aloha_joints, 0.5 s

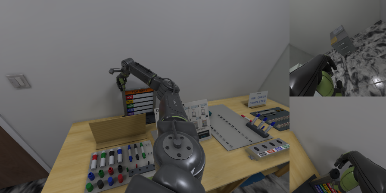R joints 82 77 -62 64 70 -71 14, 498 -657 325, -1 -1 -100, 87 -49 0, 39, tips 14 19 125, 24 73 125, 6 73 125, -10 40 66, -22 39 60. L joints 101 71 -86 76 62 -84 52, 522 566 351, -3 -3 -100, -66 -75 4, 19, tips 17 -23 106, 17 -71 108, 6 -44 74, -10 -40 66, -21 -39 60. Torso joints 468. Base. Head -66 31. Camera 59 -83 680, 34 -78 -52, -92 -40 0
[1.769, 1.233, -1.496, 1.334, 1.083, -1.472, 0.915, 0.20, 0.017, -0.023, 0.106, 0.017, -0.071, 0.108, 0.006, -0.044, 0.074, -0.010, -0.040, 0.066, -0.021, -0.039, 0.060, 1.423, 1.338, -1.085, 1.109, 1.216, -1.232, 0.243, 0.41, 0.014, 0.019, 0.125, 0.024, 0.073, 0.125, 0.006, 0.073, 0.125, -0.010, 0.040, 0.066, -0.022, 0.039, 0.060, 0.468, 0.000, 0.000, 0.000, -1.158, 0.547]

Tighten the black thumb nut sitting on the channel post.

[1.770, 1.235, -1.495, 1.337, 1.083, -1.473, 0.916, 0.20, 0.017, -0.023, 0.106, 0.017, -0.071, 0.108, 0.006, -0.044, 0.073, -0.010, -0.041, 0.065, -0.021, -0.039, 0.060, 1.422, 1.339, -1.083, 1.106, 1.222, -1.231, 0.229, 0.30, 0.015, 0.025, 0.124, 0.024, 0.069, 0.125, 0.006, 0.069, 0.125, -0.010, 0.040, 0.066, -0.021, 0.039, 0.060, 0.468, 0.000, 0.000, 0.000, -1.155, 0.547]
